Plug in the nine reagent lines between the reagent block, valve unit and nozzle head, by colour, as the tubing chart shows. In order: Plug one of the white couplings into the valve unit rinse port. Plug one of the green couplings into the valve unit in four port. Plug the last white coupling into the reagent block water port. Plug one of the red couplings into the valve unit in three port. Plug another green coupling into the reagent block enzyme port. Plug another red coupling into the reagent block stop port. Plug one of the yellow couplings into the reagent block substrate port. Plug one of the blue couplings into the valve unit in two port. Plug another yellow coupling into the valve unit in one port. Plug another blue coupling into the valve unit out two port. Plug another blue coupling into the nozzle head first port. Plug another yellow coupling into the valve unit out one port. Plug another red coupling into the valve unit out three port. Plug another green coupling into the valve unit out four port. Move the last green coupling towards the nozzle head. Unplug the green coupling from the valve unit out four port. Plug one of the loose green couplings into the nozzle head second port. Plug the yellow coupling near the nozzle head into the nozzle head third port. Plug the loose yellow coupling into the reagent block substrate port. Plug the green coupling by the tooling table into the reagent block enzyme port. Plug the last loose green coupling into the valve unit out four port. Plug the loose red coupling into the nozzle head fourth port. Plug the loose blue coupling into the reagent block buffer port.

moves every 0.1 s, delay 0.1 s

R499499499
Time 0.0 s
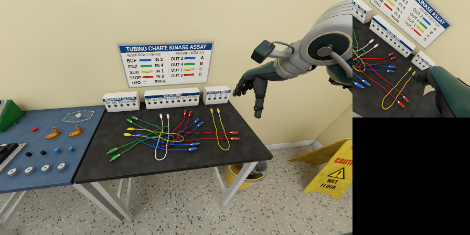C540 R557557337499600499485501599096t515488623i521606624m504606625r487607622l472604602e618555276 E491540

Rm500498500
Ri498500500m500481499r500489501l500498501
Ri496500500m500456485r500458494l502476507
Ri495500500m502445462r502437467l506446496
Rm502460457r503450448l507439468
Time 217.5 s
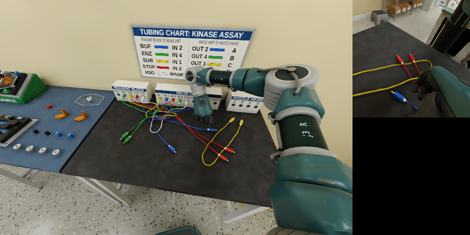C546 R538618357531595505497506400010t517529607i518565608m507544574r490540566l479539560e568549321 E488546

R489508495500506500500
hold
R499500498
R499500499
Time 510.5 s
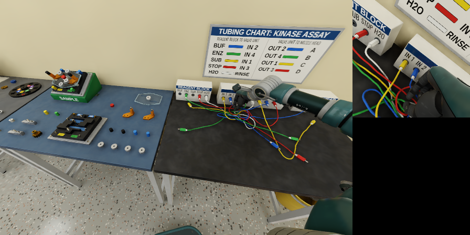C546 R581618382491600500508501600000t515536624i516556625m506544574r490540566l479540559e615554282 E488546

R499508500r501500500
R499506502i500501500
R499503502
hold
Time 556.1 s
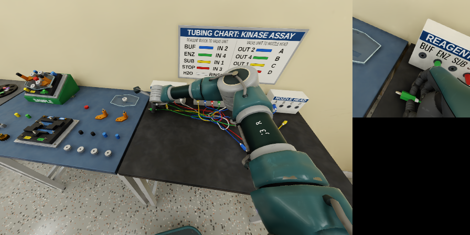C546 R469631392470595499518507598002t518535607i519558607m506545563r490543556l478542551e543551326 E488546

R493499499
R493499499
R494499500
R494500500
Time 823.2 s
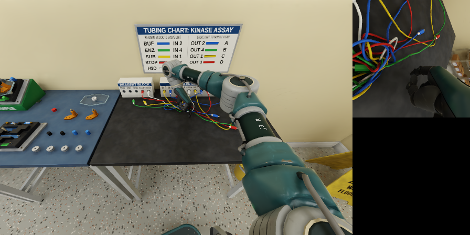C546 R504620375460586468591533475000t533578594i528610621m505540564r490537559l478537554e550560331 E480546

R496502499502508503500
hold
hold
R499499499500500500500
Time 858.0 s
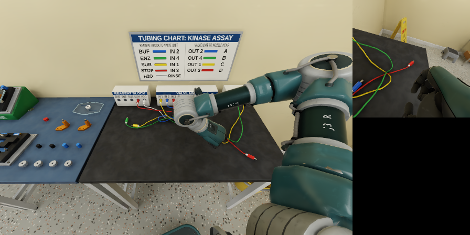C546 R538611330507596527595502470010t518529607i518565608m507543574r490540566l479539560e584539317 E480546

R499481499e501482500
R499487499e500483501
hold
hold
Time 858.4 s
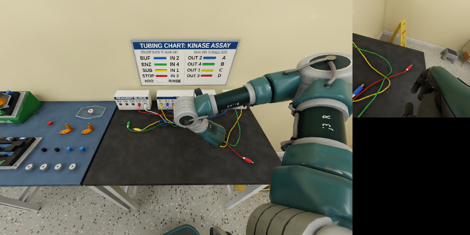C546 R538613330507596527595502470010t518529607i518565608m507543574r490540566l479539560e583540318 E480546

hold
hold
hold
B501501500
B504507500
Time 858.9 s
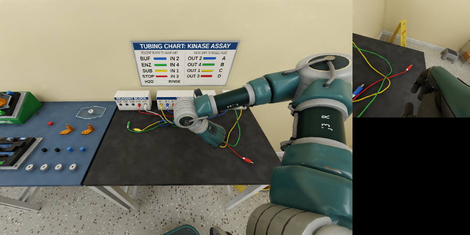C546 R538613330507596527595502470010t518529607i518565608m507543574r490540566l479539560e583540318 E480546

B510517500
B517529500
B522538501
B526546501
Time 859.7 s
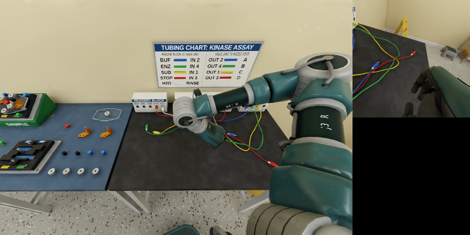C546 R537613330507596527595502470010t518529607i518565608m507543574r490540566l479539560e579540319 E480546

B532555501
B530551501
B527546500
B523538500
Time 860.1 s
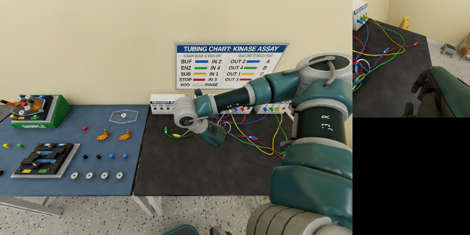C546 R538613330507596527595501470010t518529607i518565608m507543574r490540566l479539560e581540318 E480546

B517530500
B511520500
B505510500
hold
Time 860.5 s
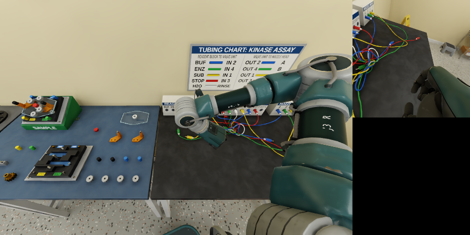C546 R539613330507596527595501470010t518529607i518565608m507543574r490540566l479539560e585540317 E480546

hold
hold
hold
hold
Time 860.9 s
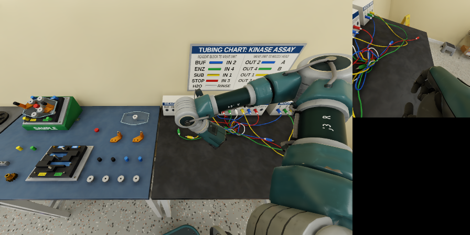C546 R538613330507596527595502470010t518529607i518565608m507543574r490540566l479539560e583540318 E480546

hold
hold
hold
E496500
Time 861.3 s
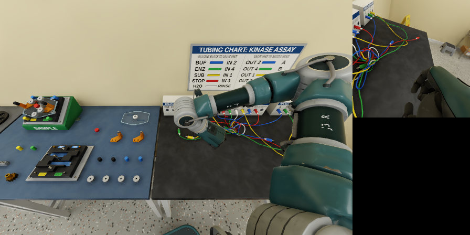C546 R538613330507596527595502470010t518529607i518565608m507543574r490540566l479539560e583540318 E480546

E477500
E446500
E416500
E402500
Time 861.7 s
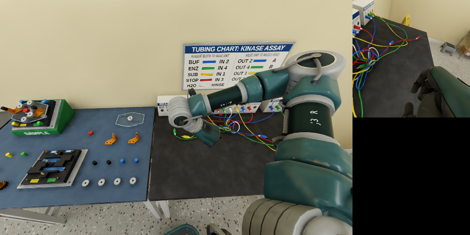C546 R525613334504596528598502482010t518529607i518565608m507543574r490540566l479539560e572540327 E473546

E409500
E437500
hold
hold
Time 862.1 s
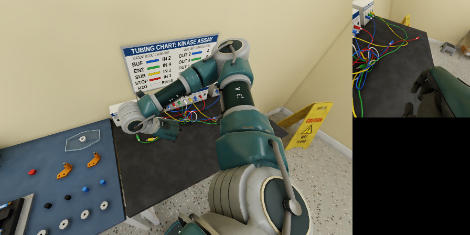C546 R488613335494596527598502517010t518529607i518565608m507543574r490540566l479539560e534540345 E452546

hold
hold
hold
hold
R498503501500492500500
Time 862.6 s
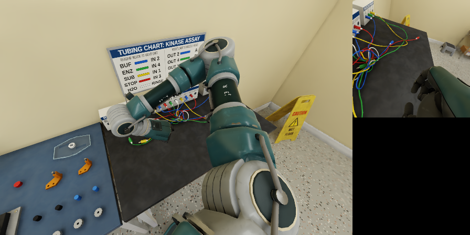C546 R485613335493596527598502520010t518529607i518565608m507543574r490540566l479539560e531540346 E451546

R495506505500483501500
R493510508501474501500
R492514511501467501500
R490517512500463501500e525506499
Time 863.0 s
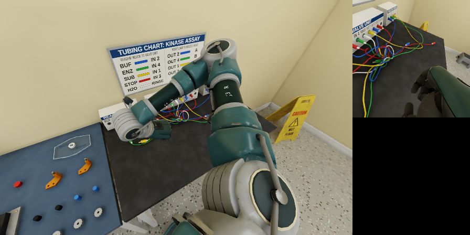C546 R482617339483596523585502553010t518529607i518565608m507543574r490540566l479539560e535541346 E451546

R489518513500461502500e534512497
R488519513500459502500e545527494
R489520513500459502500e555533490
R489521514500460502500
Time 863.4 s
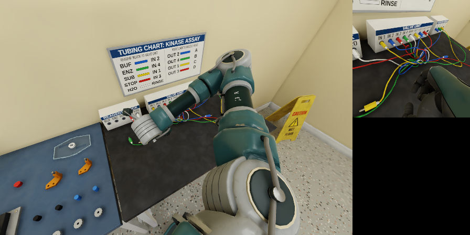C546 R477626344472596508542505591010t518529607i518565608m507543574r490540566l479539560e551550344 E451546

R488521515500460502500
R488521513500462502500
R490519512500466502500
R493516509499474502500
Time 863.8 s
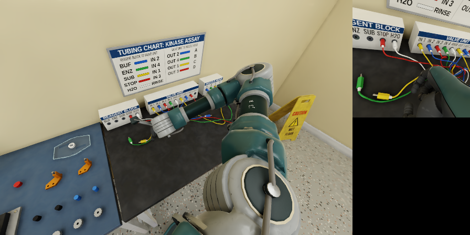C546 R472635350471595491489506599010t518529607i518565608m507543574r490540566l479539560e564555339 E451546

R495511507500482502500
R497505503500491501500
hold
Re507507496
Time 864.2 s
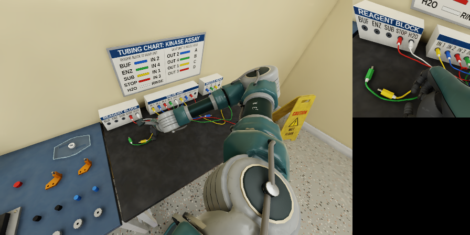C546 R471638352472595485472507596010t518529607i518565608m507543574r490540566l479539560e566556338 E451546

Re507507496
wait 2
R487503496498499499500
R475507493495499498500
R472513492495499498500
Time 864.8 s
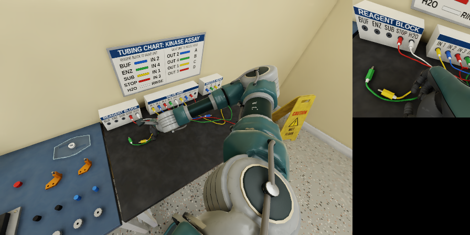C546 R467639351473595483472509596010t518529607i518565608m507543574r490540566l479539560e559555341 E451546

R479518493496499499500
R490517495
R497513498
R499507503e503513498
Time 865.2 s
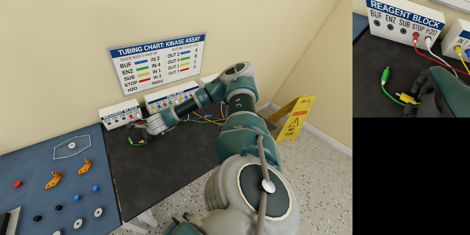C546 R460646349474594478471514595010t518529607i518565608m507543574r490540566l479539560e551556344 E451546

R498502506
R500502504502500500500
R499502500504500501500
R500505497505500501500
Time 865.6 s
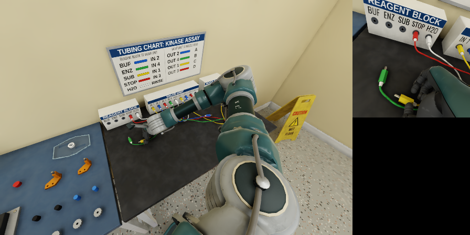C546 R460647351474594480471512595010t518529607i518565608m507543574r490540566l479539560e551559344 E451546

R500505497505500502500
R501504498
Rt500501500
R500502499t499500500
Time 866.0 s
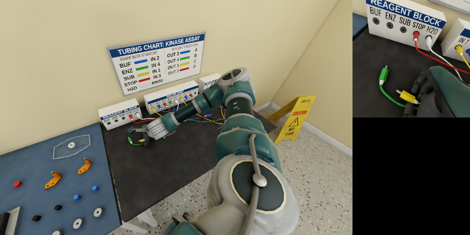C546 R459649351472595485471507595010t518529606i518564608m507543574r490540566l479539560e551560344 E451546

hold
Rt499503500i500497500
Rt499505500i500495500
Rt500505500
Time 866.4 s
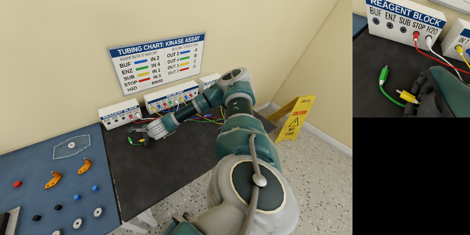C546 R459649351472595485471507595007t518531606i518562608m507543574r490540566l479539560e551560344 E451546

R501502499i501495500
Ri501495500
Rt500499501i500499500
Rt500507497i501492496m500500499r500500499l500500499
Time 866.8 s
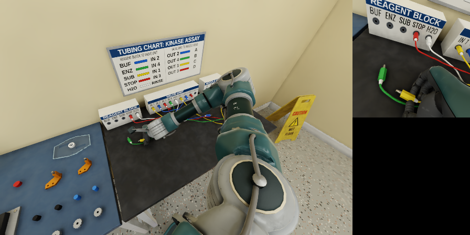C546 R459649351472595485471507595003t518533606i519558608m507543574r490540566l479539560e551560344 E451546

Rt501515493i503485491m500500497r500500497l501500497
Rt502521489i504481487
Ri504481487m500500497r500500497l501501497
R500502499t502520489m500500497r500500497l501500498
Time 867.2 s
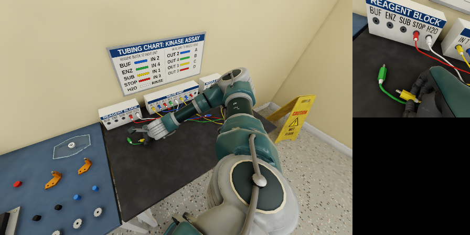C546 R459649351472595485471507595000t518534605i519556607m507543571r490540563l479540557e551560344 E451546

Ri504481487m500500497r500500497l500500498
Rm500500497r500500497l500500498
hold
Rt502520488m500500497r500501497l500501498
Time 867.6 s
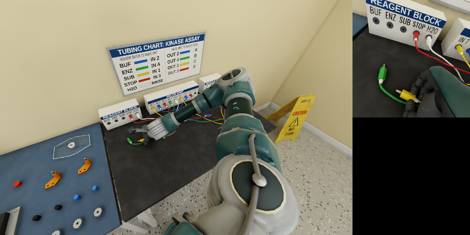C546 R459649351472595485471507595000t518535605i519556607m507543567r490540559l479540554e551560345 E451546

hold
hold
R500497499m500501498r499501499l500501498
R500493499
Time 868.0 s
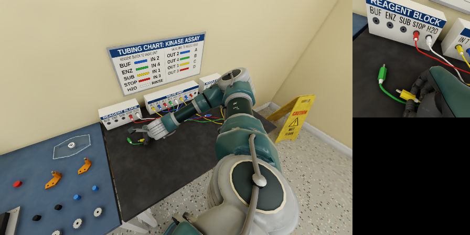C546 R459649351472595485471507595000t518535605i519556608m507544564r490541557l479541552e551560344 E451546

R500487499t502519489i504481488r500501499
R501484499t501515492i503485491m500501498r500501499l500501499
R500488499t501510495i502489494r500501499
R500495498t501509496r500501499
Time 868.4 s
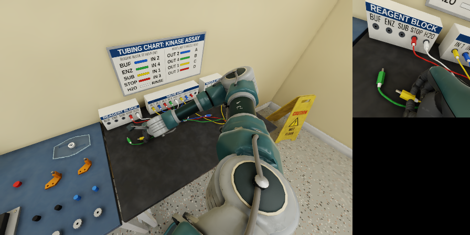C546 R460644351472595485471507595001t518535606i518557608m507545562r490542556l478542550e553559344 E451546

Rr500501499
Ri502490494m500500501
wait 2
R499500498
R497500497
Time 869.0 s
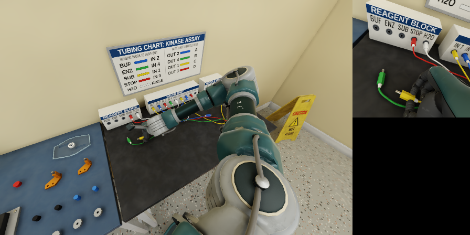C546 R460644351472595485471507595002t518534606i518557608m507545563r490543555l478542550e553559343 E451546

R495499496501499500500
R495499495
R496499495500498500500
R496500496
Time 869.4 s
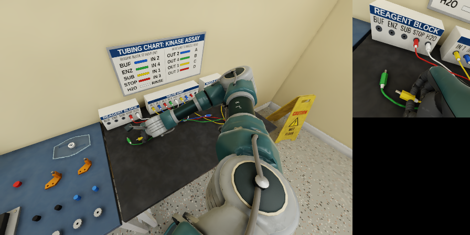C546 R458644349472595485470506595002t518534606i518557608m507545563r490543555l478542550e552559344 E451546

R495500496500499500500
R495500495500499500500
R495499495500499500500
R495499496500499500500
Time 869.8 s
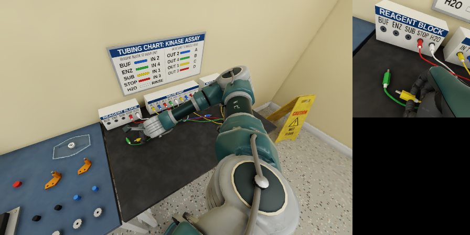C546 R456644348473595484468507594002t518534606i518557608m507545563r490543555l478542550e550559345 E451546

R495499496500499500500
R496499495500499500500
R496499495500498500500
R495500495
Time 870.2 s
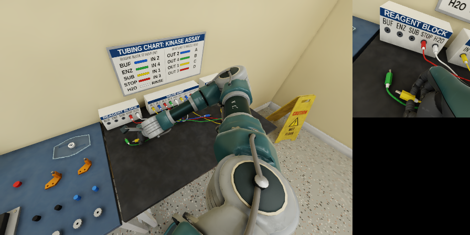C546 R454644347473595483466507594002t518534606i518557608m507545563r490543555l478542550e548559345 E451546

R495500496
R495499496501499500500
R495499496
R496499495500499500500
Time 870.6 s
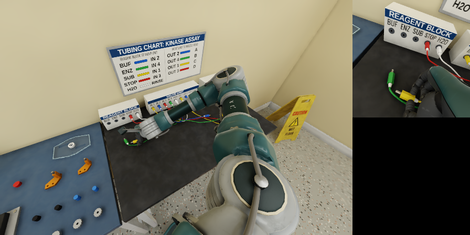C546 R452644346473595483465506593002t518534606i518557608m507545563r490543555l478542550e546559346 E451546

R496500495500498500500
R495499495
R495499495500499500500
R495499495500499500500
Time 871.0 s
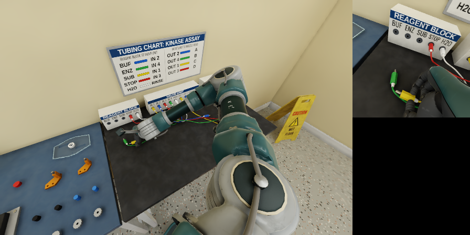C546 R450644344474595483463506593002t518534606i518557608m507545563r490543555l478542550e544559346 E451546

R495500496500499500500
R495500496500499500500
R495499495500499500500
R495499495500499500500
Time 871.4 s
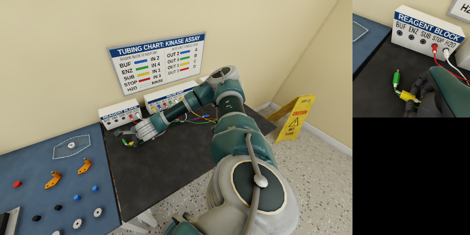C546 R448644343474595482461507592001t518534606i518557608m507545563r490543555l478542550e542560346 E451546

R495499495500498500500
R495500496
R495499496501499500500
R495499495501499500500t501511495i502489494r499500501
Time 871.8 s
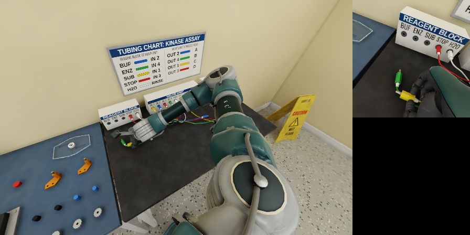C546 R446644342474595481460507591001t517534606i518557608m507545563r490543555l478542550e540560347 E451546

R495499495t502513493i503487492
R495500495500499500500t502515492i503485491
R495500495500498500500t503517490i504483489e494496501
R495499495t503519489i504481487e495496501
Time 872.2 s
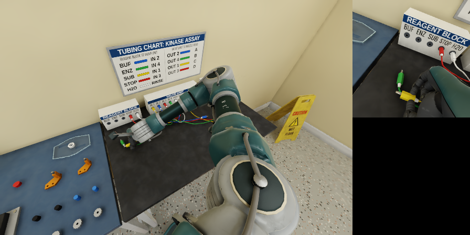C546 R444644340475595481458507591001t517535606i519557608m507545563r489543556l478542550e538560347 E451546

R494499495500499500500t504521488i505480486
R494500494500499500500
R495499494
R495499495500499500500
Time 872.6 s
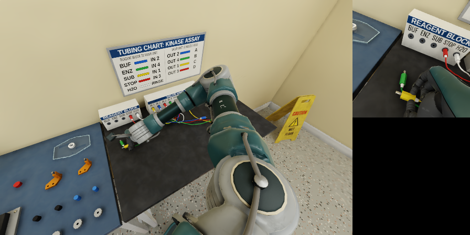C546 R442644339475595481457507590001t517535606i518557608m507545563r489543556l478542550e535560347 E451546

R494499494500498500500
R494499494
R494499494
R495500495500499500500
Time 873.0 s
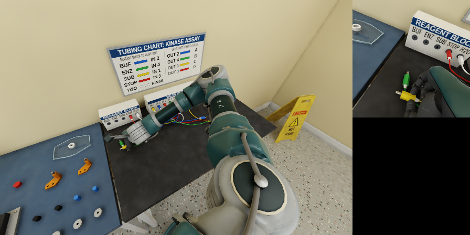C546 R440644338475595480455507589001t517535606i518557608m507545563r489543556l478542550e533560347 E451546

R495500495500498500500
R494499494
R494499494
R494499494500499500500
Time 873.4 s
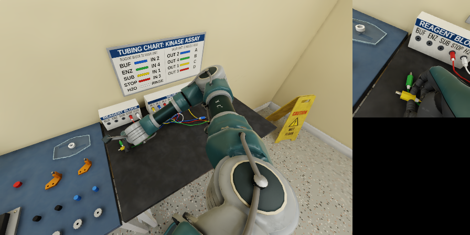C546 R438644336475595480454507588001t517535606i518557608m507545563r489543556l478542550e531560347 E451546

R494499495500498500500
R494499495
R495499495501499500500
hold
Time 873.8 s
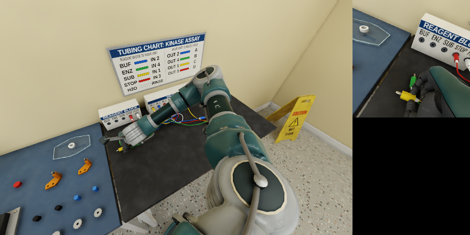C546 R436644335476595479452507588001t516535606i518557608m507545563r489543556l478542550e529560347 E451546

hold
hold
hold
hold
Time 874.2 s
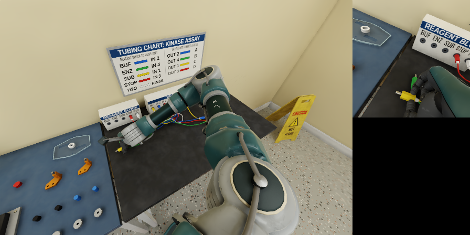C546 R436644335476595480452506587001t516535606i518557608m507545563r489543556l478542550e529560347 E451546

hold
R497499495
R496499494
R496499494
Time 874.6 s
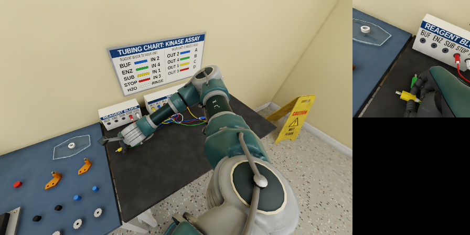C546 R435644335476595480452506588001t516535606i518557608m507545563r489543556l478542550e528560347 E451546

hold
hold
hold
R497499496
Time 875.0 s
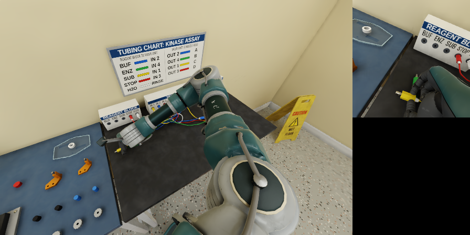C546 R435644334476595480452506587001t516535606i518557608m507545563r489543556l478542550e528560347 E451546

R495499494
hold
hold
hold
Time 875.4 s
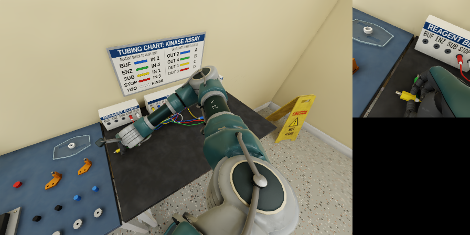C546 R434644333476595480452506587001t516535606i518557608m507545563r489543556l478542550e527561347 E451546

hold
R497499495
R495499494t506521487
hold
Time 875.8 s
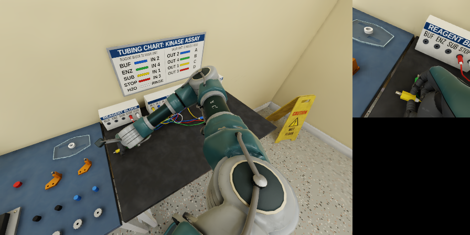C546 R433644333476595480452506587001t516535606i518557608m507545563r489543556l478542550e526561347 E451546

hold
hold
R497500495
R495500493
